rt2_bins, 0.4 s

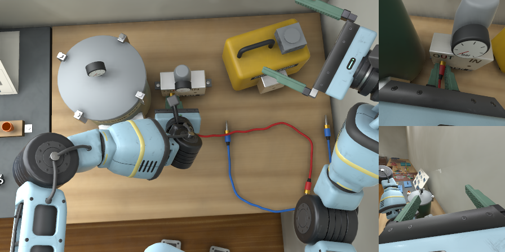R 588 -58 494, 33 94 -11, 89 -27 37, 110. L 557 142 62, 68 25 -69, 19 -97 -17, 14. Base. Camera 318 59 1090, 17 3 -98, 15 -99 0

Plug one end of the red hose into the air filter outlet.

0 128 128 128 128 128 128 0 128 128 128 128 128 128 177 128 128 128
